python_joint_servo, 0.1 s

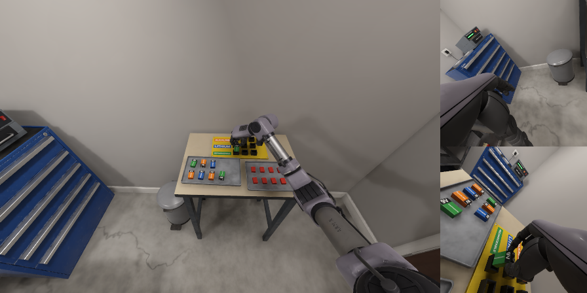R joints 33 42 83 56 -76 -41, 609 -514 84, 21 -13 -97, 83 55 10, 10, tips 13 28 124, 22 62 126, 5 45 63, -12 42 57, -28 39 51. L joints -5 11 132 8 -90 8, 414 301 -9, 0 0 -100, -100 0 0, 96, tips 15 12 123, 26 -105 124, 5 -106 125, -16 -106 122, -40 -102 103. Torso joints 388. Base. Head -41 45. Camera 221 -54 655, 53 -47 -70, -66 -75 0
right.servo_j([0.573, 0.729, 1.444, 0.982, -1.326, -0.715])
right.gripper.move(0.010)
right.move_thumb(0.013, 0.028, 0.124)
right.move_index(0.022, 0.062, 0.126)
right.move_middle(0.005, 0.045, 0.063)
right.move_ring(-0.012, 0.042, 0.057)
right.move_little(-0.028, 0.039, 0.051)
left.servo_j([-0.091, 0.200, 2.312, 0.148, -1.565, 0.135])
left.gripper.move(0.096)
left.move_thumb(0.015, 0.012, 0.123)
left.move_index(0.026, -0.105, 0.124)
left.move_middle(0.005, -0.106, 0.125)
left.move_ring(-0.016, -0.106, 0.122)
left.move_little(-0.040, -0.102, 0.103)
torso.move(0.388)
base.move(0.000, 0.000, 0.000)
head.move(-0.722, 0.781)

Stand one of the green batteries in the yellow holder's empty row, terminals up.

right.servo_j([0.544, 0.734, 1.468, 0.978, -1.290, -0.728])
right.gripper.move(0.000)
right.move_thumb(0.018, 0.051, 0.117)
right.move_index(0.020, 0.040, 0.116)
right.move_ring(-0.012, 0.042, 0.056)
right.move_little(-0.027, 0.039, 0.052)
left.servo_j([-0.093, 0.202, 2.313, 0.148, -1.565, 0.136])
